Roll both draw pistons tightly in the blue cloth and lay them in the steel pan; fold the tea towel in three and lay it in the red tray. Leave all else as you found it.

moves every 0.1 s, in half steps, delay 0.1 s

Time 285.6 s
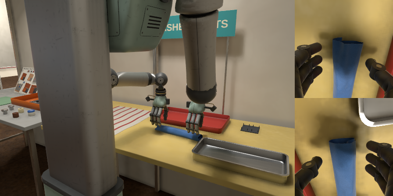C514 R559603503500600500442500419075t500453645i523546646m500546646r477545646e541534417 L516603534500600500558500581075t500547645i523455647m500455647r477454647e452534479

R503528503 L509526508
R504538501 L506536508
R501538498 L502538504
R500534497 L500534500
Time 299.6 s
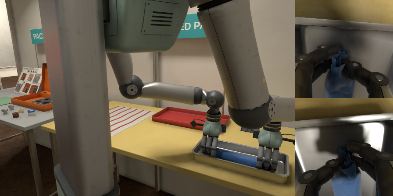C514 R611613432500600500447500415004t500494641i523516647m500516643r477541647e558536368 L566613459500600500552500585004t500506641i523484647m500485643r477459647e481540460

R500496497t500464503i500513500m500519505r500488500 Lt500536503i500487500m500481504r500512499
Rt500480501i500512500m500513501r500502500 L496498502t500520501i500487500m500487501r500498499
R501496498t500490500i500511500m500509499r500507500 L496496502t500510500i500488500m500491499r500492500
Rt500497500i500508500 L494496500t500503500
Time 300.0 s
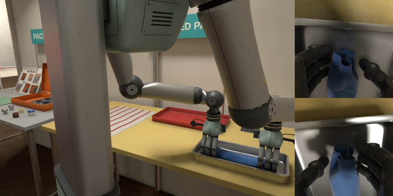C514 R611613432500600500447500415051t500464645i523530647m500533647r477531647e558536368 L566613460500600500552500585051t500536645i523470647m500467647r477469647e481540459

R501496498t500499500e497500503 L494496500t500501500r500496500
R500496497m500501500
R500496497 L496498502
R501494498 L494496500
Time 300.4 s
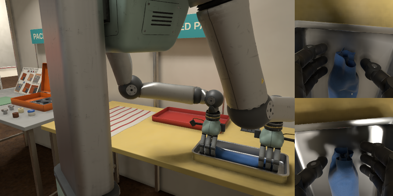C514 R612613431500600500447500415056t500462645i523536647m500536647r477535647e557537368 L565612460500600500552500585056t500538645i523464647m500464646r477464647e480540459

R501492498 L493492502
R501486498 L495488503
R503478497 L493478505
R504470495 L492470504
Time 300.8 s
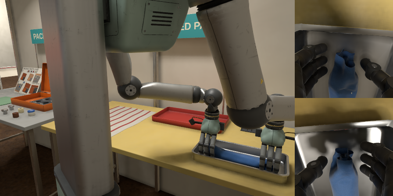C514 R613610431500600500447500415056t500462645i523536647m500536647r477535647e557537369 L565610461500600500552500585056t500538645i523464647m500464646r477464647e479541458

R504464495 L490464502
R507458495 L492460504
R507450498 L494450510500502500500
R510444503500504500500 L496446520500504500500
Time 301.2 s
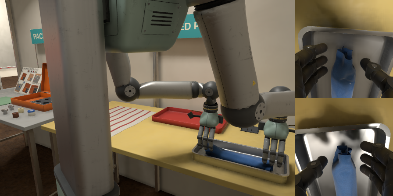C514 R614601430500600500447500415056t500462645i523536647m500536647r477536647e554537374 L563601462500600500553500585056t500538645i523464647m500464646r477464647e478541451

R512458520500510500500 L511458546500510500500e521494494
R512478539500516500500 L529480571502516501500e538490527
R511492552498522499500 L542492590502522501500
R513500556498524499500 L546500594500524500500
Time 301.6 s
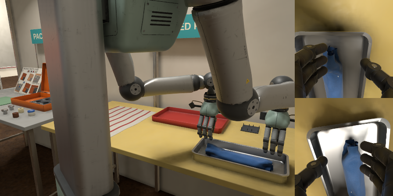C514 R617596437500600500438500422056t500462645i523536647m500536647r477536647e556534380 L568596476500600500562500578056t500538645i523464647m500464646r477464647e485539454

R515500557500524500500 L546500597500524500500
R512500557502524501500 L546500597501524498500
R510500556501524498500 L546498594500522497500
R512500554501522498500 L543498591501522498500
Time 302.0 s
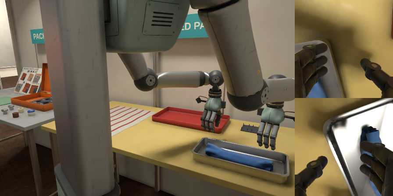C514 R620596450500600500425500434056t500462645i523536647m500536647r477536647e564529385 L579596497500600500575500566056t500538645i523464647m500464646r477464647e498531471

R511498543501518498500 L536498575501518498500
R508498531501514498500 L524500555500514500500
R503498515 L511498527
L502496507
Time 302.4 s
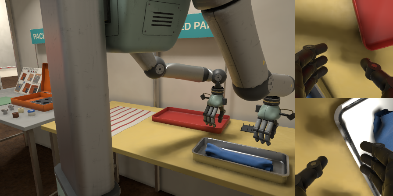C514 R623597457500600500418500442056t500462645i523536647m500536647r477536647e568525389 L585597509499600500581501558056t500538645i523464647m500464646r477464647e505523481

hold
hold
L497498497
hold
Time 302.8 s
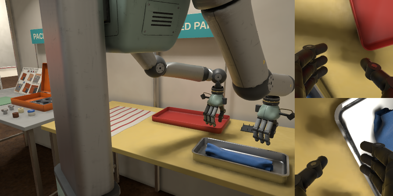C514 R622597457501600500419501442056t500462645i523536647m500536647r477536647e568525389 L585596509500600500581500558056t500538645i523464647m500464646r477464647e505522482

B500502501
B499507503
B498515506
R493496502 B497523509
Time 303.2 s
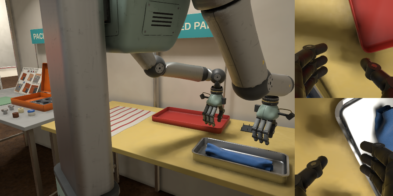C514 R620597460500600500419500441056t500462645i523536647m500536647r477536647e566525392 L583596512499600500581500559056t500538645i523464647m500464646r477464647e502522485

B496531513
B494539516
B493545518
B492551521
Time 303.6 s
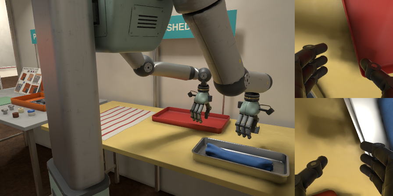C514 R605597478501600500422500438056t500462645i523536647m500536647r477536647e555525408 L566597529500600500578500563056t500538645i523464647m500464646r477464647e487522497

B491556523
B491561525
B490564527
B490566528
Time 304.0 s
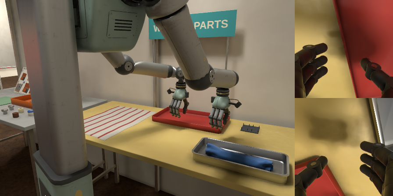C514 R580597506501600500427500432056t500462645i523536647m500536647r477536647e535525432 L537597553500600500573500568056t500538645i523464647m500464646r477464647e461522516

B489570529
B489572530
B489570529
B489570529
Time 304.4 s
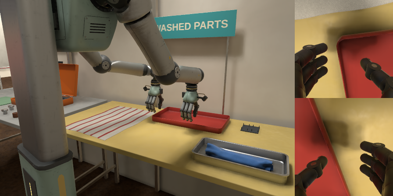C514 R548597537501600500433500426056t500462645i523536647m500536647r477536647e509525459 L500597580500600500567500574056t500538645i523464647m500464646r477464647e428522536

B489568528
B489567528
B490563526
B491559525
